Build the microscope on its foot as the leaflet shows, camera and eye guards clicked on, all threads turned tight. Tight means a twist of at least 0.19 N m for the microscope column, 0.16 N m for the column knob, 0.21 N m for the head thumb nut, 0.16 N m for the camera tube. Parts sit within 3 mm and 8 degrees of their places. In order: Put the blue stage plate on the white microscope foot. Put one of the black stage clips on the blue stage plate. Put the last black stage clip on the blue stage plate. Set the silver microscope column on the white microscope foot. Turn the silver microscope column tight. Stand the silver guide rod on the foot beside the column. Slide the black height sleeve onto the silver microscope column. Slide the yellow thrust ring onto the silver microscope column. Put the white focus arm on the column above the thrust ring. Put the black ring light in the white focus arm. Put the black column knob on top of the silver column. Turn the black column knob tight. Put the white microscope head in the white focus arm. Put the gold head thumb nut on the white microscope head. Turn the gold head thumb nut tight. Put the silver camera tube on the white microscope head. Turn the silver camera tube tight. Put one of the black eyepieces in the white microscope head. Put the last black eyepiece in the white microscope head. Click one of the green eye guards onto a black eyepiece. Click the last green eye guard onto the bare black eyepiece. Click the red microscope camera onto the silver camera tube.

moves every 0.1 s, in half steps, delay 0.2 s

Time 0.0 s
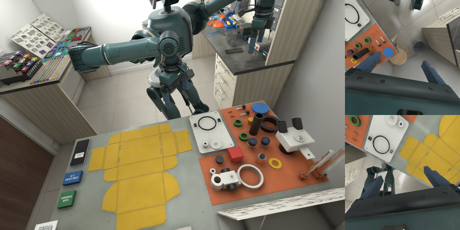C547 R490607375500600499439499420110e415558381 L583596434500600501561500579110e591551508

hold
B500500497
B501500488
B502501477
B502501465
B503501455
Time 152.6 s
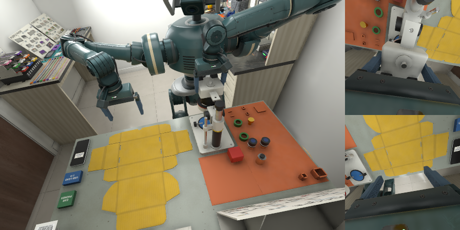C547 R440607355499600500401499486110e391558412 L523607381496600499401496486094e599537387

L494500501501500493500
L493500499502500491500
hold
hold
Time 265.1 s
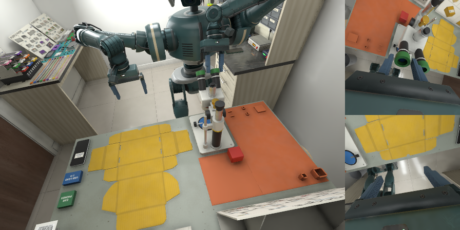C547 R440607386499600500401499485110e391558443 L532599406495586450404482479048e607531428

L536458452511532483500
L556488417511538483507e563554494
L568502399511540483500
L570502397512540482510
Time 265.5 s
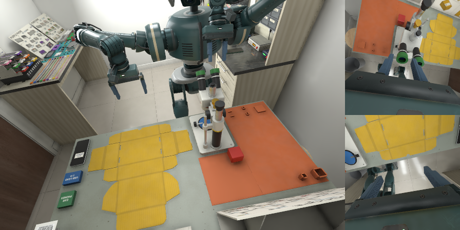C547 R440607386500600500401499485110e391558443 L539590397494590457400494501051e617537429

L568502399511542480500
L567504400509542482507
L566506402509540482500
L559508404509540482500e490522477
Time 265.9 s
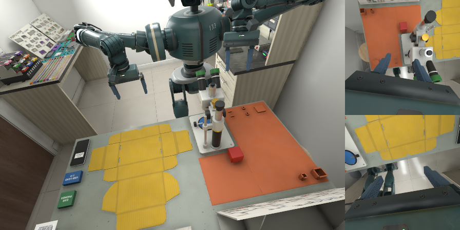C547 R440607386500600500401499485110e391558443 L554591375494594467405505532068e625548426

L542524413511542483500e479520468
L521544422511542486500e470528458
L496568435510544488500e463534453
L474588446510544490500e456542449
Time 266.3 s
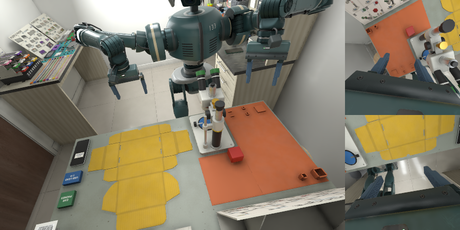C547 R440607386499600500401499485110e391558443 L563595358496597476418511556068e621554419

L461598453511544493500e450546450
L454604458511544493500
L451608458511544493500
L450608460511544493500
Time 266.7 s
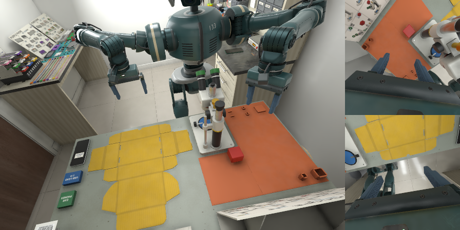C547 R440607386499600500401499485110e391558443 L557617346496599487445509583068e610564408

L450608460511544493500
L453602462509542495500
L463584470507534495500
L472564477505524497500
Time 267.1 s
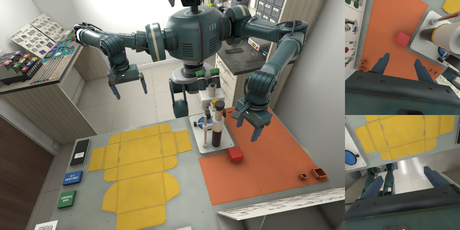C547 R440607386499600500401499485110e391558443 L547640337498600497475502597068e592578399

L484542487503514497500
L493526497
L498512499
hold
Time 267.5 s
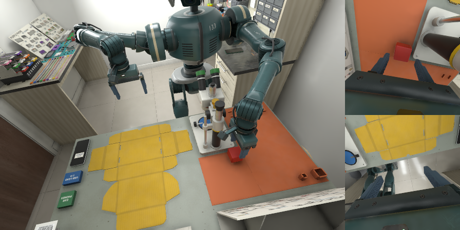C547 R440607386499600500401499485110e391558443 L543649334500600500487500599068e583584397

hold
hold
L498514499
L498532499
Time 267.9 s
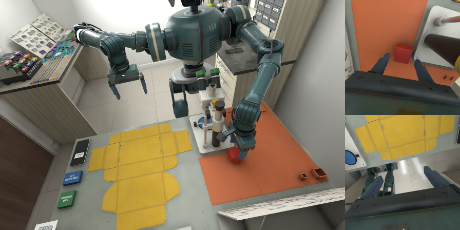C547 R440607386499600500401499485110e391558443 L543651334500600500487500599068e583585397

L497542500
L500540500
L500532500
L500522500
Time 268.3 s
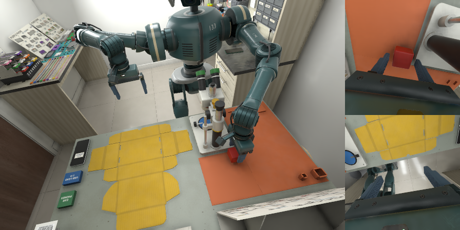C547 R440607386499600500401499485110e391558443 L543658334500600500487500599068e581589398

L500512500
hold
hold
L500500500500500500460
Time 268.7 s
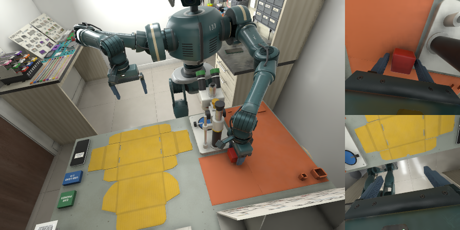C547 R440607386499600500401499485110e391558443 L543661334500600500487500599068e580591398

L500500500500500500460
L500500500500500500460
L500500500500500500460
L500500500500500500460
L500500500500500500490
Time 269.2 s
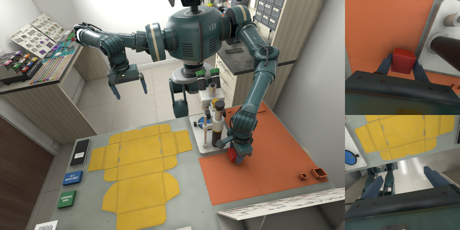C547 R440607386499600500401499485110e391558443 L543661334500600500487500599050e580591398

L500500500500500500490
L500500500500500500490
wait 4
L500476500
L502448504
L509418517499502502500
L515402530
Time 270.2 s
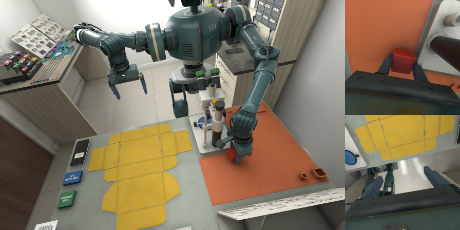C547 R440607386499600500401499485110e391558443 L543656334500600500487500599050e582588398

L518390538500502500500
L517388539501504498500
L516388541
L513388544502504501500
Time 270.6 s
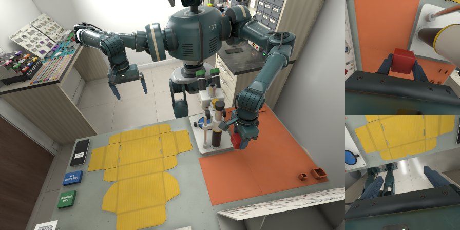C547 R440607386499600500401499485110e391558443 L547633342500600499489501599050e595574400

L508392550502504501500e532440523
L501398557501504498500e524442524
L487404567501504498500e518444525
L477412574
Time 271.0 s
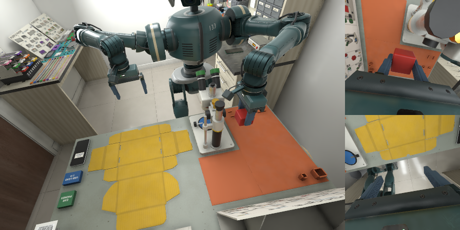C547 R440607386499600500401499485110e391558443 L548610352500600499492501600050e602562405

L469418577502504501500
L459426577
L438448568500504500500
L421470557
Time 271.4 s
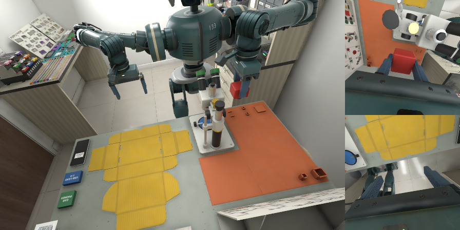C547 R440607386499600500401499485110e391558443 L543594366500600499494501600050e604551410

L425488540
L443500526502502501500
L469510513
L489514504
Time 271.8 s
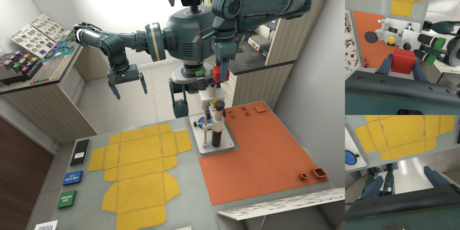C547 R440607386499600500401499485110e391558443 L527589378500600499496501600050e595548409

L498510499500500500500
L500504500
hold
hold
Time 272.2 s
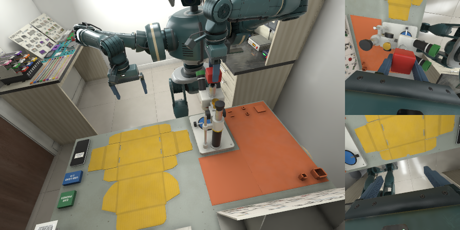C547 R440607386499600500401499485110e391558443 L526591378500600499496501600050e594548408

L500504500
L500510500
L500510500
L500510500
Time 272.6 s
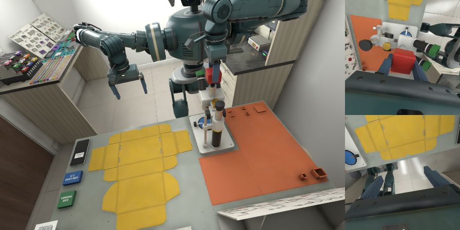C547 R440607386499600500401499485110e391558443 L525592379500600499496501600050e594549408

L500510500
L500508500
L500504500
L500502500
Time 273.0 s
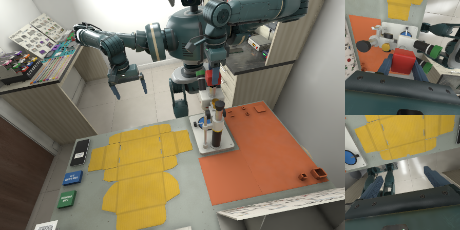C547 R440607386499600500401499485110e391558443 L525594379500600499496501600050e594550407

hold
hold
L500504500
L500510500
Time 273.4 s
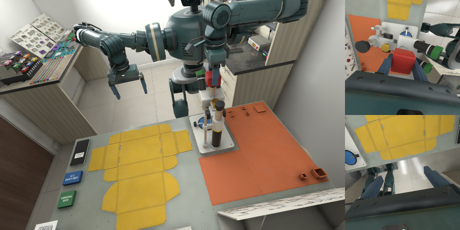C547 R440607386499600500401499485110e391558443 L525595379500600499496501600050e594550407

L500512500
L501518498
L501522498
L501526498
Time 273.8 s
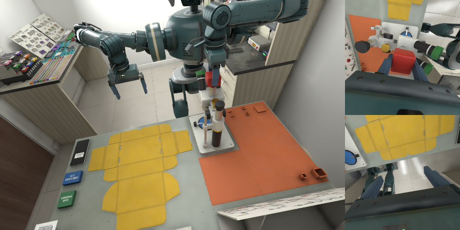C547 R440607386499600500401499485110e391558443 L525595379500600499496501600050e595550407

L500526497
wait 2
L501518498
L501508498e500496503
L500500500
